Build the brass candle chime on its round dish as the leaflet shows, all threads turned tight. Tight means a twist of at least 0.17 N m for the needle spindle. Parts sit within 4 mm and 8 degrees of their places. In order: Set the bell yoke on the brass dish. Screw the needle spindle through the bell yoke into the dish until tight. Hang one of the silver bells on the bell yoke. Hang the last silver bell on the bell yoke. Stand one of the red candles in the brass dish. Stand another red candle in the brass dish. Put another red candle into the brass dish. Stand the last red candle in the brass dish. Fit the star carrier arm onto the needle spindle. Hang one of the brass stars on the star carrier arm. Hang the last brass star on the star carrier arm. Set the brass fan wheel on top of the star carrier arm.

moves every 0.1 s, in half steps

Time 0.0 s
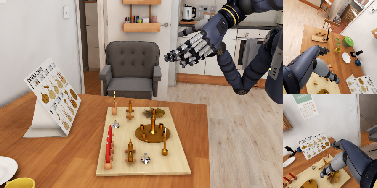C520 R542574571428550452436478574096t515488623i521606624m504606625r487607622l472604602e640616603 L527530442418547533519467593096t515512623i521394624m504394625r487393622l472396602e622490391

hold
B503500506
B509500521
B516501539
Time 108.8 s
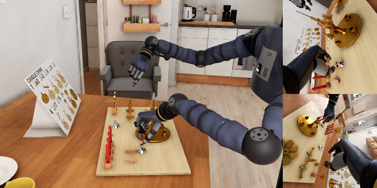C520 R494599564457590498489492401018t515523624i516570625m507543575r490540566l479539559e583581616 L502628481455588486542507410014t515474624i515432625m506456574r490460566l479461559e576587398

hold
L499512498
L499524498
L498528501
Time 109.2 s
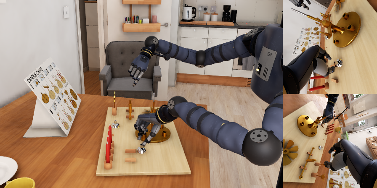C520 R494599564457590498489492401018t515523624i516570625m507543575r490540566l479539559e583581616 L502631480456588486542507410014t515474624i515432625m506456574r490460566l479461559e576588399

L498526501t500499500
L500522500500502500500t501495499i501504499m500500499r500500499
L502516499t500498500i500502500m500500501r500500501
Lt500497500i500503500m500500499r500500499
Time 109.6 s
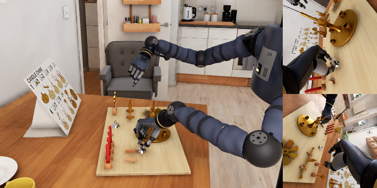C520 R494599564457590498489492401018t515523624i516570625m507543575r490540566l479539559e583581616 L502635481455588486541507409010t515471624i515435625m506457574r490460566l479461559e577589399

Lt500494499i500506499m500500497r500500497l500500498
L500500500t500499500i500501500m500500501r499500500l500501500
Lt500496499i500504499m500500499r500500499l500500499
Lt500499501i500502501m500500502r500500502l500500501
Lt500498501
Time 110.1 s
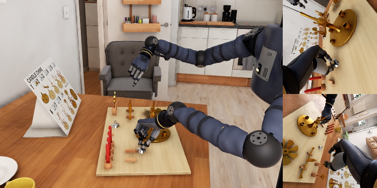C520 R494599564457590498489492401018t515523624i516570625m507543575r490540566l479539559e583581616 L502635481455588486542507409004t515467624i516439625m506457573r490460565l479461558e577589399

Lt499498501i500503501
Lt500495500i501505500
Lt500498499i500503499
Lt501494498i501506498m500500499r500500499l500500499
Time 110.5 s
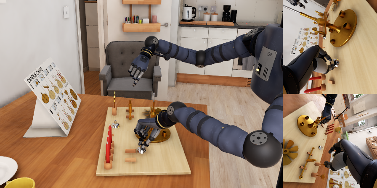C520 R494599564457590498489492401018t515523624i516570625m507543575r490540566l479539559e583581616 L502635481455588486542507409003t515466625i516440626m506457574r490460566l479461559e577589399

Lt501490496i501510496m500500497r500500497l501500497
Lt501489497
Li502510497m500500497r500500497l501499497
Lm500500497r500500497
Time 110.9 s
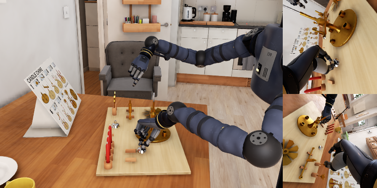C520 R494599564457590498489492401018t515523624i516570625m507543575r490540566l479539559e583581616 L502635481455588486542507409001t515465624i516442625m506456571r490460563l479461556e577590399

Lm500500497r500500497l500500498
Lm500500497r500500497l500500498
L500488500
L501466502500502500500m500500497r500499497l500499498
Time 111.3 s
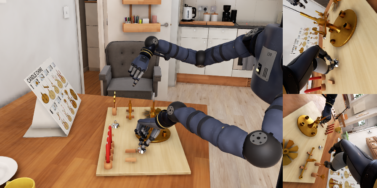C520 R494599564457590498489492401018t515523624i516570625m507543575r490540566l479539559e583581616 L502635481455588486542507409001t515465624i516442626m506456568r490460559l479460554e577589399

L504440505500506500500
L508420511500510500500t502489497i501509497m500500497l500499498
L516408521500514500500r500499499
L522404533500516500500
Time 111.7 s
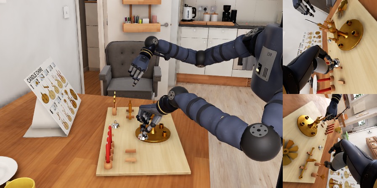C520 R494599564457590498489492401018t515523624i516570625m507543575r490540566l479539559e583581616 L504619483454588490535507407001t515465624i516442626m507456564r490459557l478459551e574582397

L530408543500518500500m500499498r499499499l500499499
L536416555500518500500e466462518
L541438562500516500500
L543470565499514498500r500498499
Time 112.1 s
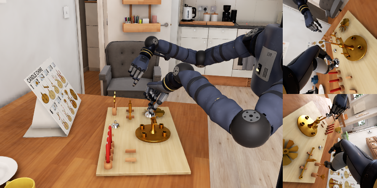C520 R494599564457590498489492401018t515523624i516570625m507543575r490540566l479539559e583581616 L511601495453588495523507403002t515465624i516442625m507455562r490458556l478458551e567575401

L534502552500512497500
L516526525502508499500
L504530505
hold
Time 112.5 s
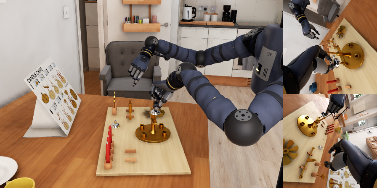C520 R494599564457590498489492401018t515523624i516570625m507543575r490540566l479539559e583581616 L516605502454589498517507402002t515465624i516442625m507455562r490457555l478458550e566578405

hold
L500500500
hold
L500502500502500499500t503489497
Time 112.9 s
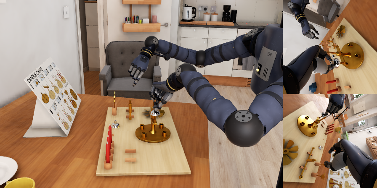C520 R494599564457590498489492401018t515523624i516570625m507543575r490540566l479539559e583581616 L516605502454589499517507402002t515465624i516442626m507455562r490457555l478458550e566578405

L499504498503500498500
L499506498505500496500
L502508499
L503510500
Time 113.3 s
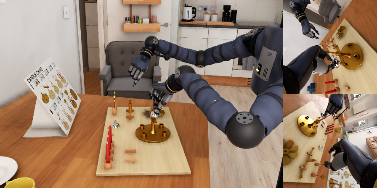C520 R494599564457590498489492401018t515523624i516570625m507543575r490540566l479539559e583581616 L516606501455589501517509402002t516465625i516442626m507455562r490457555l478458550e567579404

L501508502
L500508500
L500508500
L500508500
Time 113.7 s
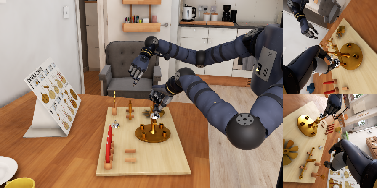C520 R494599564457590498489492401018t515523624i516570625m507543575r490540566l479539559e583581616 L516608502455589501517509402002t516465625i516442626m507455562r490457555l478458550e567580404

L500508500
L500510500
L500512500
L502510499
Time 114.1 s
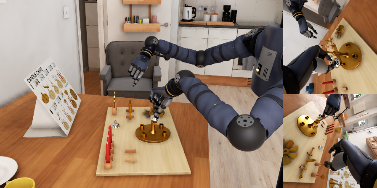C520 R494599564457590498489492401018t515523624i516570625m507543575r490540566l479539559e583581616 L516611502455589501517509402002t516465625i516442626m507455562r490457555l478458550e568581404

L502508499
L500508500
L500508500
hold
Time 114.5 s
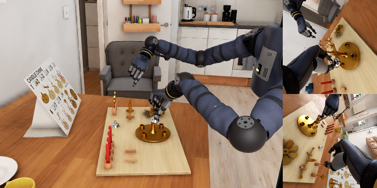C520 R494599564457590498489492401018t515523624i516570625m507543575r490540566l479539559e583581616 L516613501455589501517509402002t516465625i516442626m507455562r490457555l478458550e568582404

L500502500
hold
hold
R488496481500504500500t500503500i500497500 Lt502492498i501507498
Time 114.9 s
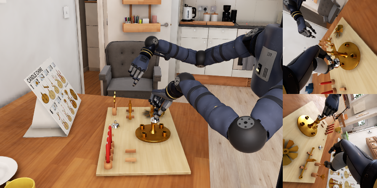C520 R494599564457590498489492401018t515523624i516570625m507543575r490540566l479539559e583581616 L516613501455589501517509402002t516465625i516442626m507455562r490457555l478458550e568582404

R473492458501508502500t500506499i500495499m500500499 Lt500497499i500502499
R457496435501514502500t500502500i500498500 Lt500501500i500499500
R447506420501520502500t500505499i500495499 Lt501502500i500498500
R443522413501522504500t501512497i501489497m500500497r500500497l500500498 Lt501503500i500497500
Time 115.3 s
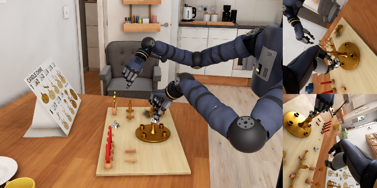C520 R485599552457590502480493402012t515528624i516566625m507543574r490540566l479539559e575581607 L516613501455589501517509402004t515467625i516440626m507455562r490457555l478458550e568582404

R444536415501524504500t500501500i500499500m500501500r499500500l500500501 L500496500t500504500i499496500
R451556424501524504500t499494502i499505502m500500501r500500501l500500501 L501478502t499506500i499495500m500501505r500502504l500502503
R461574437501524504500t499492502r500500502 L499458498m500501504r500501503l500501503
R473588458502522503500 L494442489500502500500m500501507r500502506l501502506
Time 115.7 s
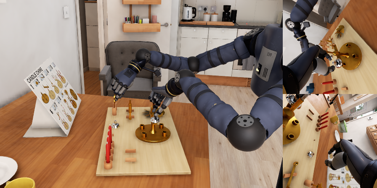C520 R475610536456589511463493407012t515527624i515567625m507543574r490540566l479539560e568586593 L516608501455589501517509402012t515472625i515434626m507456566r490458558l478459553e567580404

R482590473502518503500 L484434475497504500500m500500504r500501504l501501503
R493578488501512504500 L466446448497506500500l501502503
R499558496500508503500 L451466424499506498500t500503500i500497500m500500502r500500502l501501503
R502532499 L441486411500506497500t500504500i500496500m500500502r500500502
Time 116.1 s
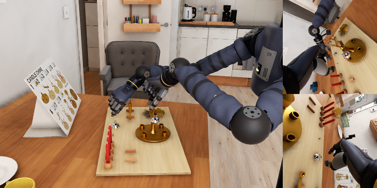C520 R472626532456588516454493411014t515526624i515567626m507543574r490540566l479539560e570592588 L509598491456590501513508401014t515474625i515433626m507457570r490459563l479461557e568572398

R502512499 L439496408499508498500t500503500m500500502r500500502
L440504410499508498500m500500502r500500502l500500501
L445510416499506498500m500500502
L456512431499504498500m499500502
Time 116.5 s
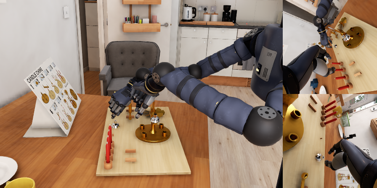C520 R472628532456588516454493412014t515526624i515567626m507543574r490540566l479539560e570593587 L496598472457590503508508401018t515477625i515429626m507457573r490459565l479461559e572570393

L466510448
L482504473498502501500m500500501
Lr500501501
L500500500
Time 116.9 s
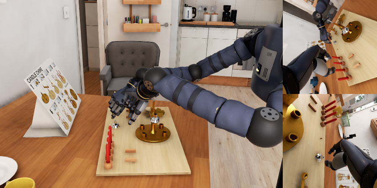C520 R472628532456588516454493412014t515526624i515567626m507543574r490540566l479539560e570593587 L492599465457590504507507400019t515477625i515429626m506457574r490460566l479461559e573570392

hold
R500500500
R498510501
R497522502
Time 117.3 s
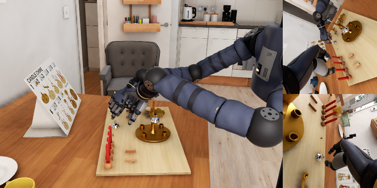C520 R472629532456588516454493412014t515526624i515567626m507543574r490540566l479539560e570593587 L492599465457590503507507400019t515477625i515429626m506457574r490460566l479461559e573570392

R498528501
R500528500501500502500t500502500i500498500
R500522500
R500516500i500499500
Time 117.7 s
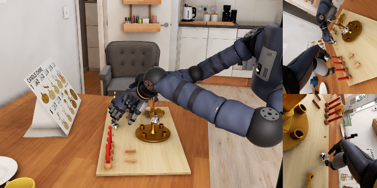C520 R472635533455588517454493412011t515528624i515566626m507543574r490540566l479539560e571595586 L492599465457590503507507400019t515477625i515429626m506457574r490460566l479461559e573570392

hold
hold
Rt500504500i500495500
Rt500505500i500494500
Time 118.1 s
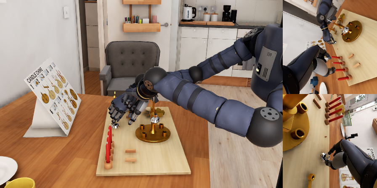C520 R472635532455588517454493412008t515530624i515563626m507543574r490540566l479539560e571595586 L492599465457590503507507400019t515477625i515429626m506457574r490460566l479461559e573570392

Ri500493500
R500500500t500504500i501493500
Rt500504500i501493500
Rt500501500i500496499
